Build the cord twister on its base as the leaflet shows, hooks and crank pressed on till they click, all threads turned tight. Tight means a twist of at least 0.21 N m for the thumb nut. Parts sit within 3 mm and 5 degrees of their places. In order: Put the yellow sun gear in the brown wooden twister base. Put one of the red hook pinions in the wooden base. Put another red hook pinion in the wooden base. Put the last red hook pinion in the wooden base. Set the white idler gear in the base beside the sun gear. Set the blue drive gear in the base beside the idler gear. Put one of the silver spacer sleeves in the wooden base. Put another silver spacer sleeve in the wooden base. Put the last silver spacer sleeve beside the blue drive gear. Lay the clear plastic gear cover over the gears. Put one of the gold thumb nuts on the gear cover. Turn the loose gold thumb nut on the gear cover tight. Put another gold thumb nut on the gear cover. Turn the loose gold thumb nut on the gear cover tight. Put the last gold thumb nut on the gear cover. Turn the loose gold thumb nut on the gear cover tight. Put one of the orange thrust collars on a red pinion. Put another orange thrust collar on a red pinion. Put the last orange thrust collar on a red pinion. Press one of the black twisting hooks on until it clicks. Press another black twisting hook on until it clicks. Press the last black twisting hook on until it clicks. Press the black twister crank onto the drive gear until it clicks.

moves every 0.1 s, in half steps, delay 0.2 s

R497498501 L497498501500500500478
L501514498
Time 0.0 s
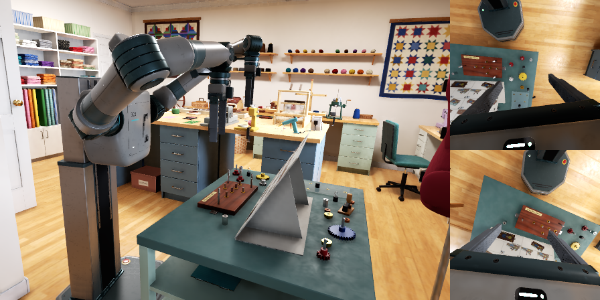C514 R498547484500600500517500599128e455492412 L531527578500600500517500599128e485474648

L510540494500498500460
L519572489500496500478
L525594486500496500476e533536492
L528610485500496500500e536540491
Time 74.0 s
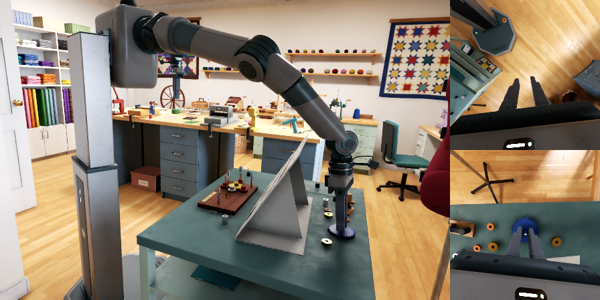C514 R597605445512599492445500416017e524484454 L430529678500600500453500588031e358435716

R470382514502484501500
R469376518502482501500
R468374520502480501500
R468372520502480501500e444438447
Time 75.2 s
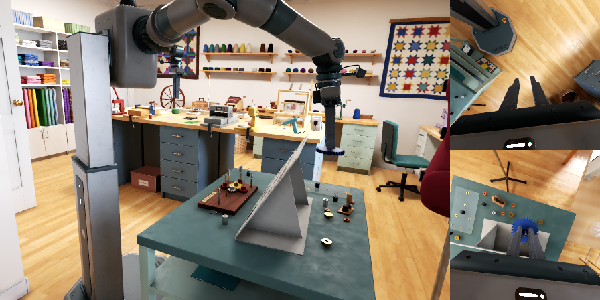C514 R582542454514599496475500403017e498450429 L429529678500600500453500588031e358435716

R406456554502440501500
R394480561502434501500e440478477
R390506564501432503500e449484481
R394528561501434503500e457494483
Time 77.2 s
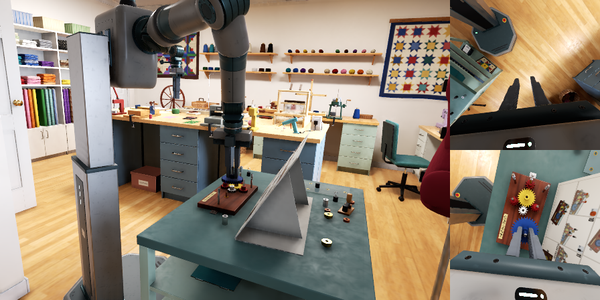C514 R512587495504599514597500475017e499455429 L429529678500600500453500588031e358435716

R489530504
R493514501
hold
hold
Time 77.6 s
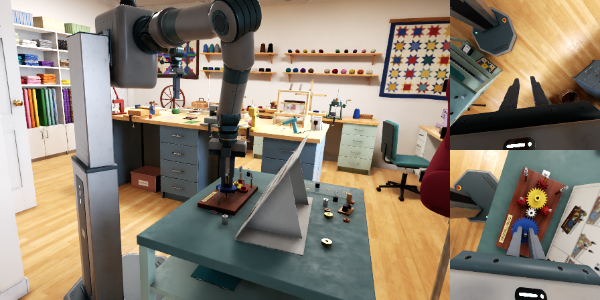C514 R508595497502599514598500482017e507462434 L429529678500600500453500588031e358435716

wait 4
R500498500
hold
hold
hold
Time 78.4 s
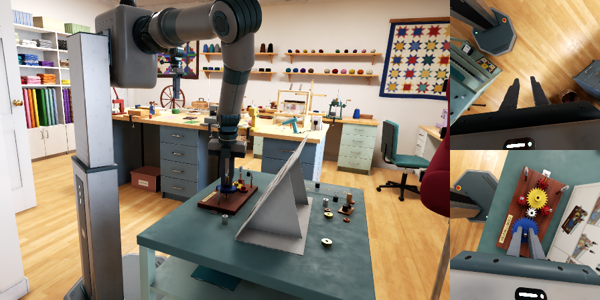C514 R508595497502599514598500482017e507462434 L429529678500600500453500588031e358435716

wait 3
R496502498500498500500
R497504501
R497508501500498500500
R497508501
R498510499
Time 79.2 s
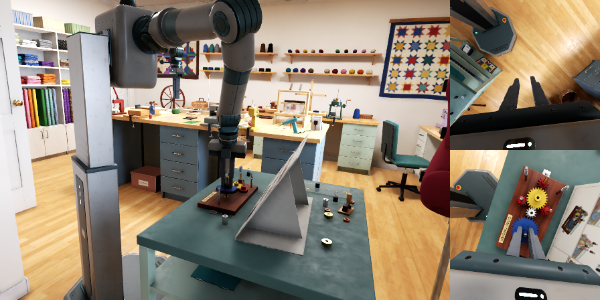C514 R508596497502599514599500483017e507463435 L429529678500600500453500588031e358435716

R498510499
R498510499
R498510499
R498510499
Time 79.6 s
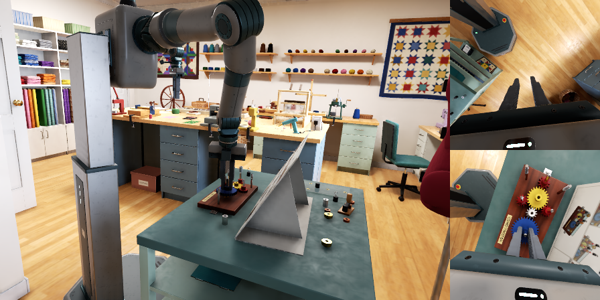C514 R508598497502599514599500483017e509464436 L429529678500600500453500588031e358435716

R498508499
R498506499
hold
hold
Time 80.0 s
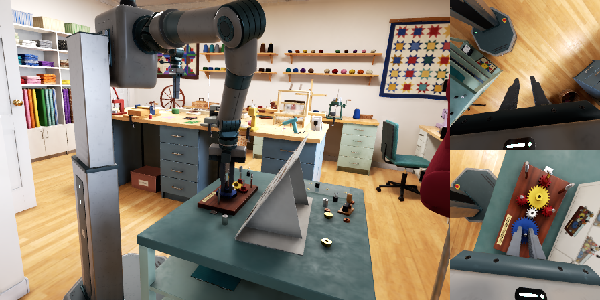C514 R508600497502599514599500483017e510465437 L429529678500600500453500588031e358435716

hold
R498504499
R497508501
R497508501
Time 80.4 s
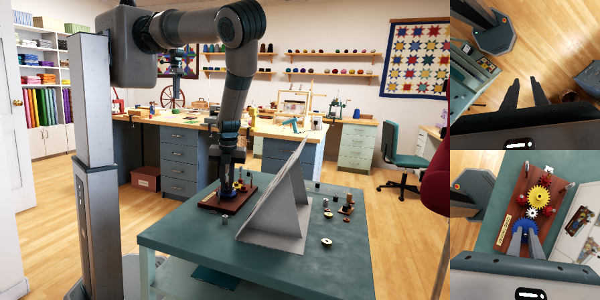C514 R508601497502599514599500483017e510465437 L429529678500600500453500588031e358435716

R497504501500500500514
hold
hold
hold
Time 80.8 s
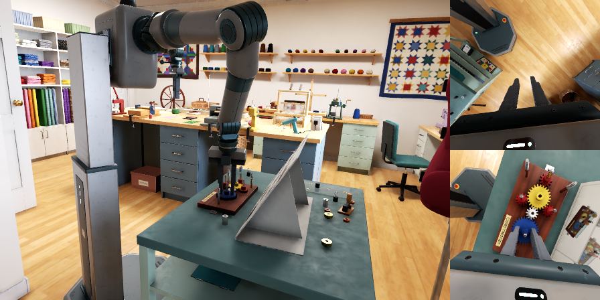C514 R508602497502599514599500483031e511466438 L429529678500600500453500588031e358435716

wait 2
R498476495
R496452489500498500500
R496434471497498501500
R496430453496496500507
R495438428493494501500e429438454
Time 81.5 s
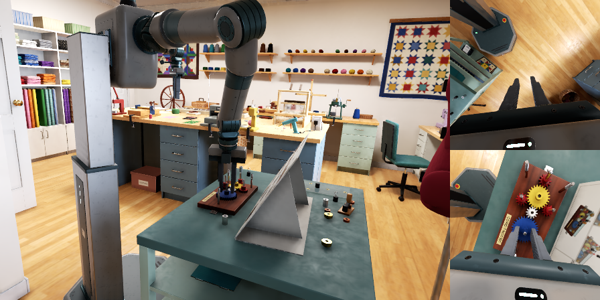C514 R508599496502599514599500483031e509464436 L430529678500600500453500588031e358435716

R494452410493494501500
R495478397490494502500
R495502393490492502500
R496528395490492502500
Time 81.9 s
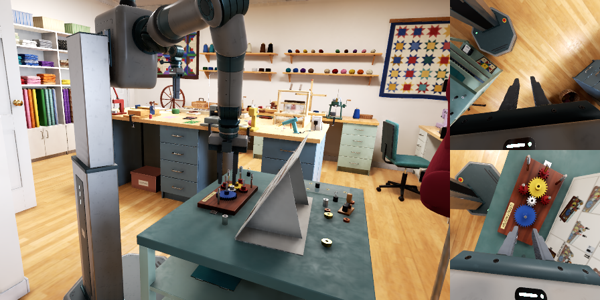C514 R508588485501599510599500487038e497453428 L429529678500600500453500588031e358435716

R496544400491492500500
R495550411491494500500
R495548421491494500500
R496542440
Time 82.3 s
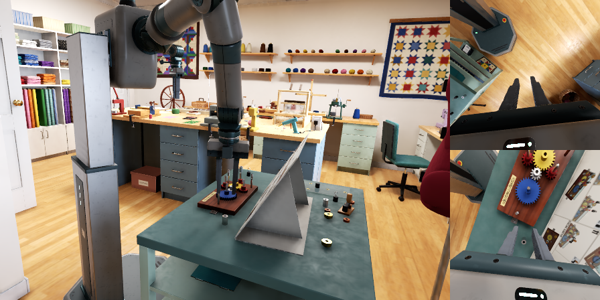C514 R507591467500600505600501491038e494448427 L429529678500600500453500588031e358435716

R496536458496498500500
R497522479
R496510489
hold
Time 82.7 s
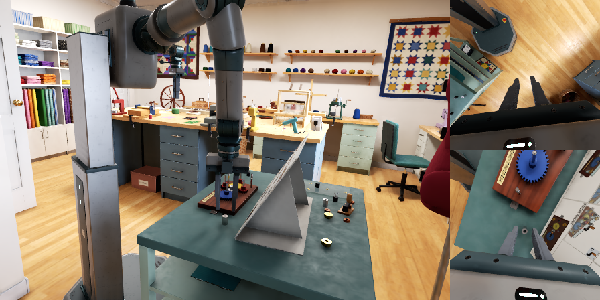C514 R507600455499600501600501494038e497452428 L429529678500600500453500588031e358435716

hold
hold
hold
hold
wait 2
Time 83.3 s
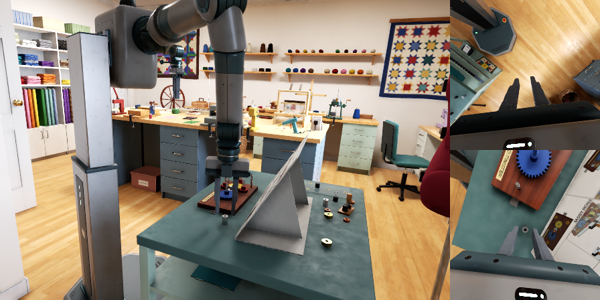C514 R507601454499600500600501494038e498453428 L429529678500600500453500588031e358435716

R497512501498498499500
R499526502
R500534500
R500530500
R498518499
R498508499
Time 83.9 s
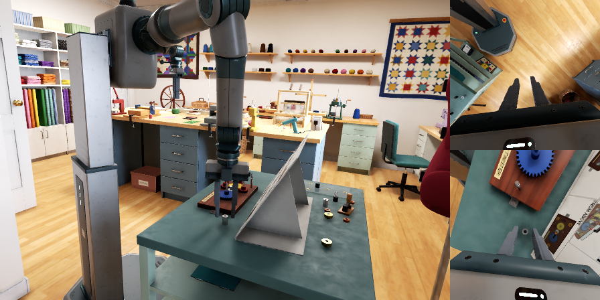C514 R507605454500600500600500495038e500456430 L429529678500600500453500588031e358435716

hold
hold
hold
R497498501500500500462
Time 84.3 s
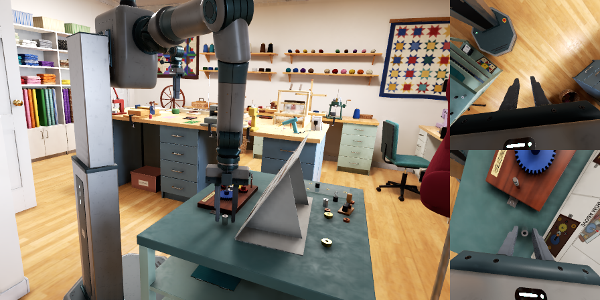C514 R507608453500600500600500495038e502458431 L429529678500600500453500588031e358435716

hold
hold
hold
hold
